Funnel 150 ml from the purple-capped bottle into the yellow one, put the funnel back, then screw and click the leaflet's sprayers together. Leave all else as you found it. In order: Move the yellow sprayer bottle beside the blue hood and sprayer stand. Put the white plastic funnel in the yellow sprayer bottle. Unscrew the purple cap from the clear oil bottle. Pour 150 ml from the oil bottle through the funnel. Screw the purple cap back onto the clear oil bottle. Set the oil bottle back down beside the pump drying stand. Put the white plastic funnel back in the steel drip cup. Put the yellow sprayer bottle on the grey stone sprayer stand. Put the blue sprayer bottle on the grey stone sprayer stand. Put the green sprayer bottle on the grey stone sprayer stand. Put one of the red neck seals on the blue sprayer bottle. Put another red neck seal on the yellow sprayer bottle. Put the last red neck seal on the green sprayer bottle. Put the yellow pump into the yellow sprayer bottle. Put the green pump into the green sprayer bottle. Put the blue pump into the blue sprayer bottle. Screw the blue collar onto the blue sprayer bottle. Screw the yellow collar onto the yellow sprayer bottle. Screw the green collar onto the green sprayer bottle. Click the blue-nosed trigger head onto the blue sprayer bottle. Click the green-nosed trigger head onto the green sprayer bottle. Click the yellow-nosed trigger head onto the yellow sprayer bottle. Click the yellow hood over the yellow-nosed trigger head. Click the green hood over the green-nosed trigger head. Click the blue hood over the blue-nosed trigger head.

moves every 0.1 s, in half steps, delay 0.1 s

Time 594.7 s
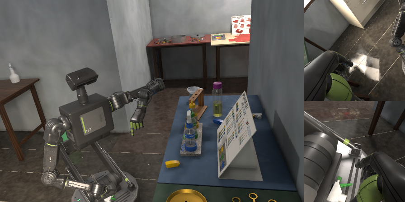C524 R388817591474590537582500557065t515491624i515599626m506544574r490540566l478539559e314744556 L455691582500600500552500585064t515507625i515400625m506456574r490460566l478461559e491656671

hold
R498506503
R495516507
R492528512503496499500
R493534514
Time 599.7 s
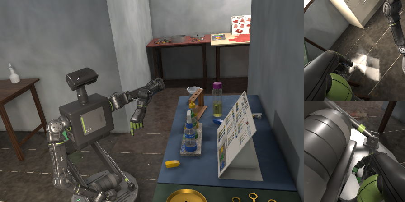C524 R383839601471588538578499562051t515503624i515593626m506544574r490540566l478539559e339740539 L455691582500600500552500585064t515507625i515400625m506456574r490460566l478461559e491656671

Rt501530499i501471502m500500497r500500497l501500497
Rt502539495i502459498m500500497
Rm500500497r500500497l501500497
R498500499t502541493i503458496m500500497r500500497
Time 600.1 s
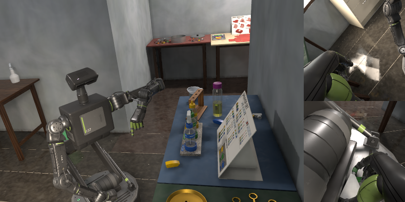C524 R383839601471588538578499562048t515505625i514592627m506544571r490540563l479539556e339740539 L455691582500600500552500585064t515507625i515400625m506456574r490460566l478461559e491656671

Rm500500497l501501498
Rm500500497r500500497l500500498
R498498499500502500500m500500497l500500498
R497496498
R497490498m500500497r500501498l500501498
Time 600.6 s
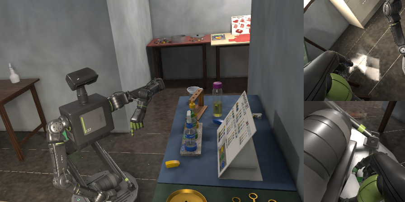C524 R383839601471588538579499562048t515505625i514592627m506544567r490540560l479539553e339740539 L455691582500600500552500585064t515507625i515400625m506456574r490460566l478461559e491656671

R503482495
R508472491
R512464486i504458495m500501498r499501498l500501499
R512458482
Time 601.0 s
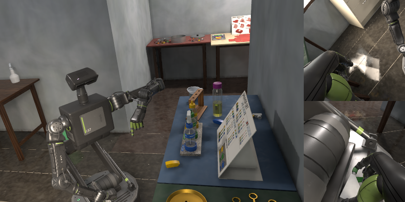C524 R383836600472588538579499562048t515505625i514592627m506544564r491541558l479540552e339738535 L455691582500600500552500585064t515507625i515400625m506456574r490460566l478461559e491656671

R514456480
R512460482r500502499l500501500
R510468485
R507478490
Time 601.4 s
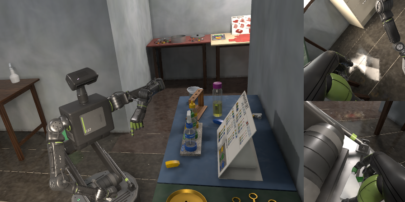C524 R386827596472588538579499562048t514505625i516591627m506545562r490542556l478541551e340732527 L455691582500600500552500585064t515507625i515400625m506456574r490460566l478461559e491656671

R503490495
hold
hold
hold
R510484490e510486485
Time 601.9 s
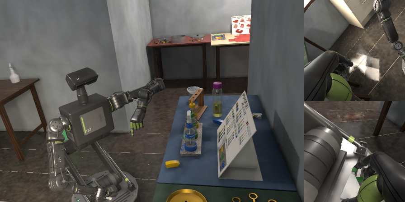C524 R387824594471588538579499562048t514505625i516591627m506545562r490543556l478542551e341731525 L455691582500600500552500585064t515507625i515400625m506456574r490460566l478461559e491656671

R521466476t505541492e516474472
R535444459e517460461
R543428447e514448454
R544416436498502499500e511438449
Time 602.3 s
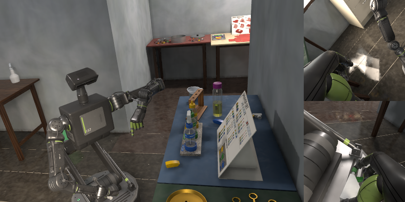C524 R391818590471588538579499562049t516504625i516591627m506545562r490543556l478542551e343726520 L455691582500600500552500585064t515507625i515400625m506456574r490460566l478461559e491656671

R538410427498504499500e500432447
R525410420497506498500
R513410414492510497500
R499410410489512495500
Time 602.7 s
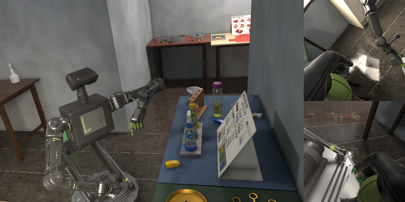C524 R399799574473589537580500559049t516504625i516591627m506545562r490543556l478542551e343711509 L455691582500600500552500585064t515507625i515400625m506456574r490460566l478461559e491656671

R490412408489514495500e444414462
R488414407488514497500
R488414407488514497500
R487412406488514497500 L499500502
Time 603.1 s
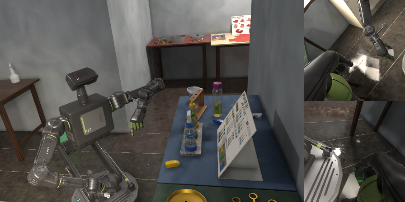C524 R399781553480593531586502551049t516504625i516591627m506545562r490543556l478542551e332693500 L455691582500600500552500585064t515507625i515400625m506456574r490460566l478461559e491655671

R487412406489514495500
R488412407489514495500
R489414410488514497500e444450508
R488408414488514497500e449452511
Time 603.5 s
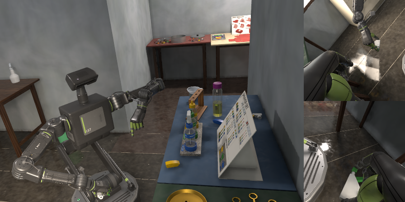C524 R396762533487596524591502541049t516504625i516591627m506545562r490543556l478542551e316680500 L455691582500600500552500585064t515507625i515400625m506456574r490460566l478461559e491656672

R487402423488514497500e447456514
R484396435488512497500e447464517
R481388446489512495500e451466522
R480384455491512496500
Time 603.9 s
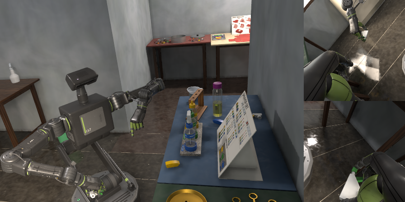C524 R394741515492598516595503531049t516504625i516591627m506545562r490543556l478542551e304671503 L455691582500600501552500585064t515507625i515400625m506456574r490460566l478461559e491656672

R479380459489512498500
R479382459489512498500
R481380458491514496500
R481386460491512496500
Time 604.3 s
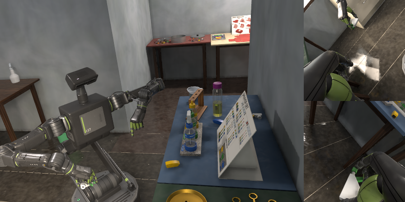C524 R390716505497600508598502522049t516504625i516591627m506545562r490543556l478542551e295665508 L455691582500600500552500585064t515507625i515400625m506456574r490460566l478461559e491655672

R482398466489510498500
R486422474494508498500e497480505
R491446482496506499500
R497472491
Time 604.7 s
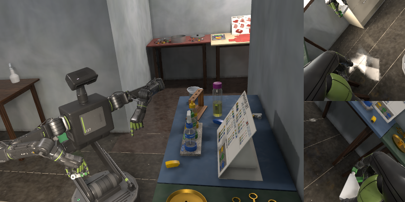C524 R386694497500600502599500513049t516504625i516591627m506545562r490543556l478542551e292661510 L455691582500600500552500585064t515507625i515400625m506456574r490460566l478461559e491656672

hold
hold
hold
hold
hold
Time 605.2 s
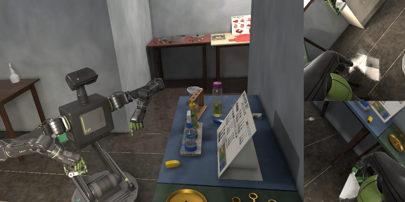C524 R386691496500600501599500512049t516504625i516591627m506545562r490543556l478542551e292660510 L455691582500600500552500585064t515507625i515400625m506456574r490460566l478461559e491656672

R501498503
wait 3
L500496500
R500490500e499490502 L500488500e500490500
R500478500e499478502 L500478500e500480500
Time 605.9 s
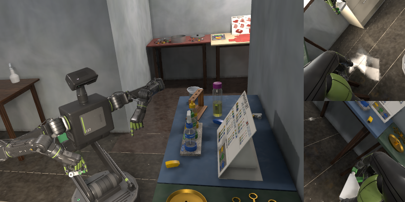C524 R386691496500600501599500512049t516504625i516591627m506545562r490543556l478542551e292660510 L455691582500600500552500585064t515507625i515400625m506456574r490460566l478461559e491655672

R502466501e499470502 L501468503e500470500
R501460503e500466500 L501460503e500464500
R501452503e500460500 L500452500e501460498
R500452500e500458500 L500454500e501458498
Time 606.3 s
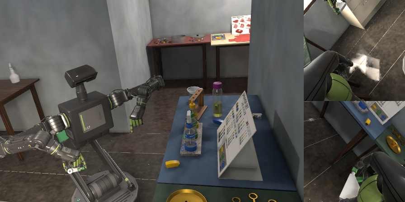C524 R386685496500600501599500512049t516504625i516591627m506545562r490543556l478542551e292654510 L455684582500600500552500585064t515507625i515400625m506456574r490460566l478461559e491650672

R500454500e500458500 L500456500e500456500
R500458500e499460502 L502458501e500460500
R499460502e499462502 L501460503e500462500
R499460502e499462502 L499460502e500462500
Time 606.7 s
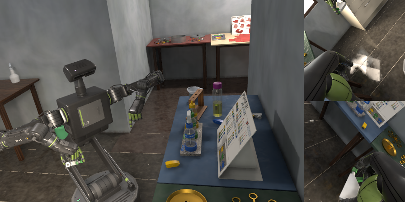C524 R386675496500600501599500512049t516504625i516591627m506545562r490543556l478542551e292645510 L455675582500600500552500585064t515507625i515400625m506456574r490460566l478461559e491640671

R501464503e499466502 L500464500e500464500
R502468501e500470500 L500468500e500468500
R500470500e500470500 L501470503e500470500
R500464500e497466501 L501466503e500468500
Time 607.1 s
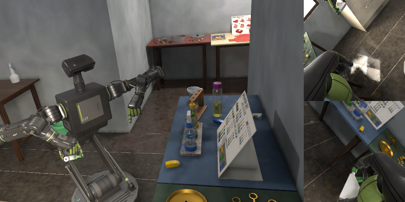C524 R386667496500600501599500512049t516504625i516591627m506545562r490543556l478542551e292638510 L455667582500600500552500585064t515507625i515400625m506456574r490460566l478461559e491633671

R499462502e497464501 L500464500e500464500
R499462502e500466500 L500462500e501464498
R499462502e500464500 L499462502e500464500
R502462501e499464502 L499464502e500464500
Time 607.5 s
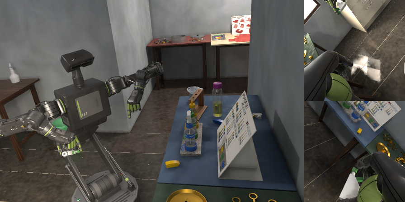C524 R386660496500600501599500512049t516504625i516591627m506545562r490543556l478542551e292630510 L455659582500600500552500585064t515507625i515400625m506456574r490460566l478461559e491625671

R502462501e500466500 L499462502e500466500
R499464502e500466500 L501464503e500466500
R499462502e497464501 L501464503e500464500
R499460502e497462501 L499462502e500462500
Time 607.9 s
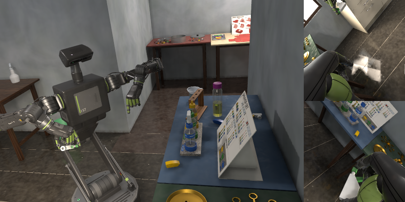C524 R386652496499600501599500512049t516504625i516591627m506545562r490543556l478542551e292622510 L455652582500600501552500585064t515507625i515400625m506456574r490460566l478461559e491618671

R501460503e499462502 L499460502e500460500
R501464503e499464502 L499462502e500464500
R499464502e500466500 L499464502e500466500
R499464502e497468501 L499466502e500466500
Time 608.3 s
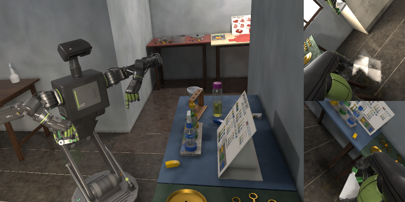C524 R386644496500600501599500512049t516504625i516591627m506545562r490543556l478542551e292614510 L455644582500600500552500585064t515507625i515400625m506456574r490460566l478461559e491610671

R499464502e497466501 L501466503e500466500
R499470502e497466501 L501472503e502466501
R499480502e497474501 L499480502e502474501
Re500488500
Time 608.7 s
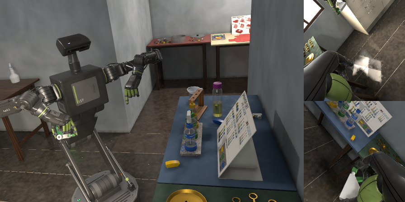C524 R386637496500600501599500512049t516504625i516591627m506545562r490543556l478542551e292607510 L455637582500600501552500585064t515507625i515400625m506456574r490460566l478461559e491602672

hold
hold
hold
hold
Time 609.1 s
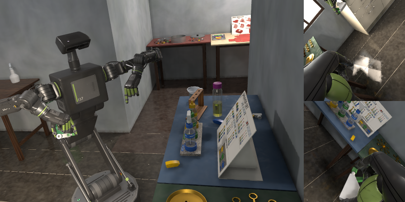C524 R386637496499600501599501512049t516504625i516591627m506545562r490543556l478542551e292605510 L455636582500600501552500585064t515507625i515400625m506456574r490460566l478461559e491601672

R501496503 L511476502498490499500
L524454504497478501500
L540430506496464499500
L557418505494450501500
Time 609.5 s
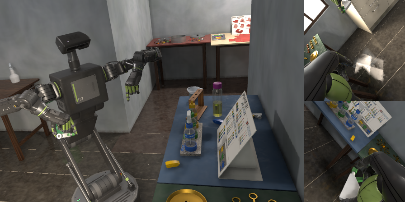C524 R386636496499600501599500512049t516504625i516591627m506545562r490543556l478542551e292605510 L457632582500600500545500589064t515507625i515400625m506456574r490460566l478461559e490600673

L578428507494444501500
L594452508494442501500e489494526
L602482510494440498500e489500526
L602508510494440498500
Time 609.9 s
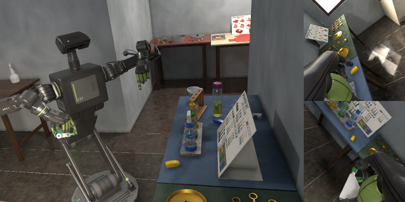C524 R386636496500600501599500512049t516504625i516591627m506545562r490543556l478542551e292605510 L473618583500600496507504600064t515507625i515400625m506456574r490460566l478461559e488598678

L588530509494442498500
L568540508494446498500
L545536504496458499500
L529528503498470499500
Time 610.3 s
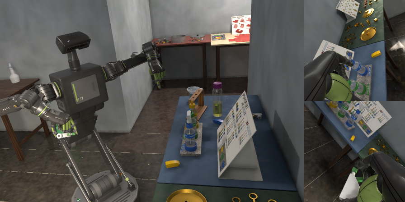C524 R386636496499600501599500512049t516504625i516591627m506545562r490543556l478542551e292605510 L493622584503600492464509593064t515507625i515400625m506456574r490460566l478461559e487601683

L513514502498484499500
hold
hold
hold
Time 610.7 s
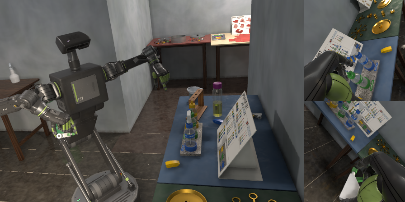C524 R386636496499600501599500512049t516504625i516591627m506545562r490543556l478542551e292605510 L497626584504600491451510587064t515507625i515400625m506456574r490460566l478461559e487603683

B502500503
L499498502 B508499511
B517497524
B526496536
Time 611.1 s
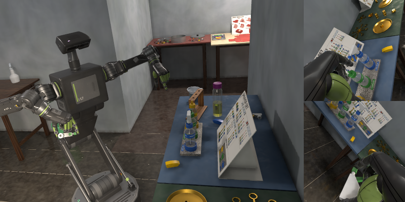C524 R390636495500600500599500515049t516504625i516591627m506545562r490543556l478542551e294605508 L498626586505599491449510586064t515507625i515400625m506456574r490460566l478461559e487603684

B534495547
B542494557
R504500498500500500500 B548494565
B552494571
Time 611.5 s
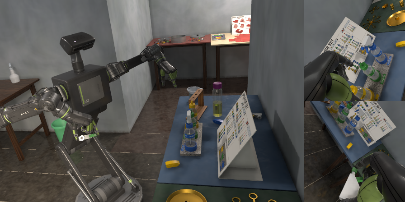C524 R418636486500600500596500529049t516504625i516591627m506545562r490543556l478542551e318605487 L511626593506599492437510577064t515507625i515400625m506456574r490460566l478461559e485603687

B554494575
B556494578
B556494577
B554494575
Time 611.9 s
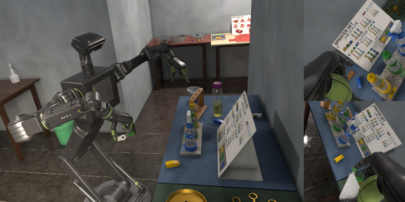C524 R462636482500600500586500550049t516504625i516591627m506545562r490543556l478542551e363605461 L529626607508600494421510561064t515507625i515400625m506456574r490460566l478461559e481603693

B550494570
B546495564
B540495555
B532496543
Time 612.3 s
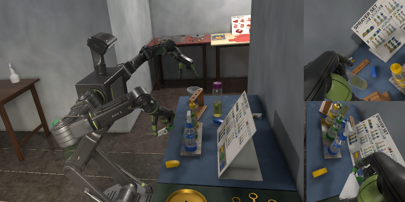C524 R501637486499600500574500567049t516504625i516591627m506545562r490543556l478542551e411605445 L541627622509600495411510544064t515507625i515400625m506456574r490460566l478461559e477603698

B524497533
B514498521
B505499508
hold
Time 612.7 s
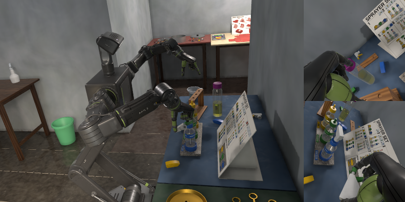C524 R518637491499600500568500573049t516504625i516591627m506545562r490543556l478542551e435605442 L546627630509600496407510536064t515507625i515400625m506456574r490460566l478461559e474603700

hold
hold
hold
hold
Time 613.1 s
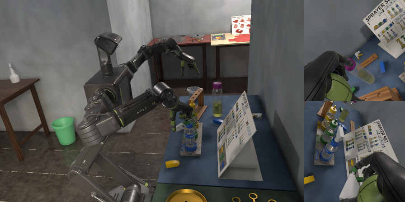C524 R516636491500600500569500573049t516504625i516591627m506545562r490543556l478542551e435605442 L545626630509599496407510536064t515507625i515400625m506456574r490460566l478461559e474603700

hold
hold
hold
R501514503501496503500
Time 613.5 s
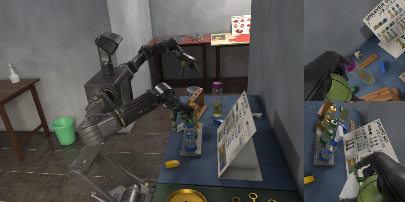C524 R517636491499600500568500573049t516504625i516591627m506545562r490543556l478542551e435605442 L545627630509600496407510536064t515507625i515400625m506456574r490460566l478461559e474603700

R507536507504488508500
R515568513507480515500
R522594517509472518500
R524612521511466522500
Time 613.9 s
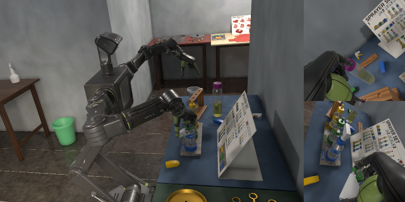C524 R519647493491600503560503580049t516504625i516591627m506545562r490543556l478542551e440606442 L545626630509599496407510536064t515507625i515400625m506456574r490460566l478461559e474603700

R525620524511464522500e590526525
R526622525511464522500e597532535
R525620524511464522500e604546547 Le499502502
R522618525511464522500e603562559
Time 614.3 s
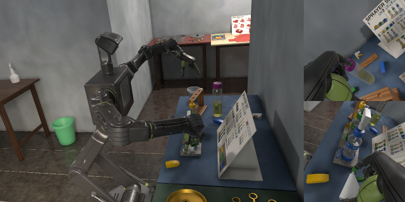C524 R524673499472596507536503593049t516504625i516591627m506545562r490543556l478542551e458612448 L545627630509600496407510536064t515507625i515400625m506456574r490460566l478461559e474602700

R521604522510468521500e590562567
R513576516507478515500e570548558
R508546510504486508500e542534541
R502520504
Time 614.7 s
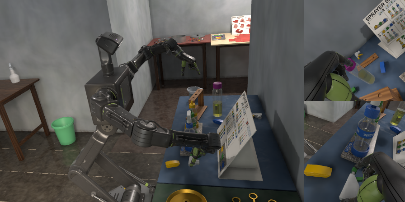C524 R527693503457590507515500599049t516504625i516591627m506545562r490543556l478542551e477624461 L546626630509600496407510536064t515507625i515400625m506456574r490460566l478461559e474603700

R500506500500498500500
hold
R498498499
hold
R498502499498500499500
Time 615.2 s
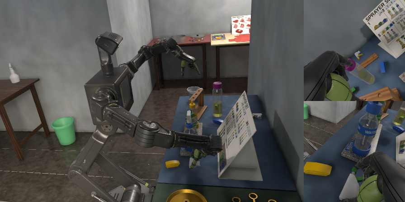C524 R528695504457590506513500599049t516504625i516591627m506545562r490543556l478542551e480627463 L545626630509599496407510536064t515507625i515400625m506456574r490460566l478461559e474603700

R498504496497500498500
R497508498
R498508499
R498510499
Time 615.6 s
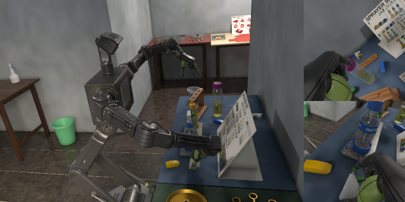C524 R528697503457590505513501599049t516504625i516591627m506545562r490543556l478542551e480627463 L545626630509600496407510536064t515507625i515400625m506456574r490460566l478461559e474603700

R498510499
R497510501
R497508501
R497508501
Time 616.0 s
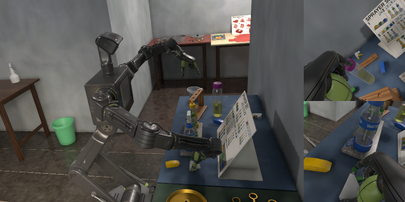C524 R528699503457590505513501599049t516504625i516591627m506545562r490543556l478542551e480628464 L545627630509600496407510536064t515507625i515400625m506456574r490460566l478461559e474603700

R500510500
R500510500
R498508499
R496506499
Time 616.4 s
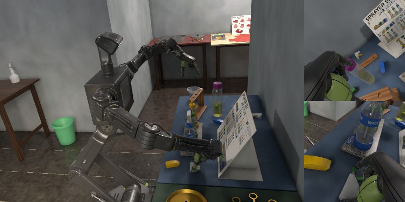C524 R528702503457590505513501599049t516504625i516591627m506545562r490543556l478542551e480630465 L545627630509600496407510536064t515507625i515400625m506456574r490460566l478461559e474603700

hold
R498498499
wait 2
R497498501
hold
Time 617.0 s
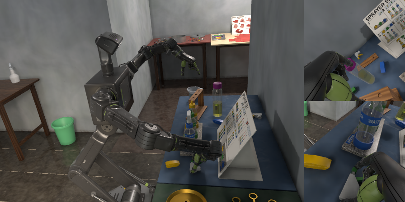C524 R528702503457590505513501599049t516504625i516591627m506545562r490543556l478542551e480630465 L545627630509600496407510536064t515507625i515400625m506456574r490460566l478461559e474603700

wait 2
Rt502523499i500477500
Rt500502500i500498500
Rt500498500i500502500
Rt500496500i501503500
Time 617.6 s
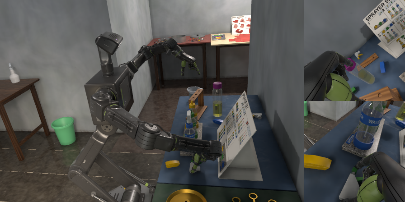C524 R528702503457590505513501599050t517503625i515592627m506545562r490543556l478542551e480630465 L545627630509600496407510536064t515507625i515400625m506456574r490460566l478461559e474603700

Rt499490500i500507499m500499502r500499502l500499501
Rt499490499i500509497m500499507r500498504l500498504
Rt499494499i499507498m500499509r500497505l501497504
Rt499499500i499501500m500499507r500499506l501499505
